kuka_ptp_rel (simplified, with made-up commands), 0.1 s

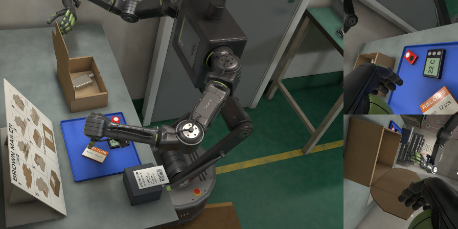R joints 34 42 4 74 103 -93 -141, 552 -366 984, 79 44 -42, -49 87 0, 69, tips 15 5 124, 21 89 126, 4 88 125, -12 89 122, -28 91 109. L joints 73 45 -73 71 118 -88 -111, 508 201 922, 20 -17 -96, 63 78 -1, 77, tips 15 -1 125, 21 -93 126, 4 -92 125, -13 -93 122, -28 -94 107. Torso joints 410. Base. Camera 776 1087 2112, -36 -58 -73, -92 34 19

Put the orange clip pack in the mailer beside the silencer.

R: GRIP(69.0)
L: PTP_REL {A1 -1.88, A2 -0.51, A3 -0.03, A4 -0.76, A5 -0.77, A6 1.26, A7 -1.40}
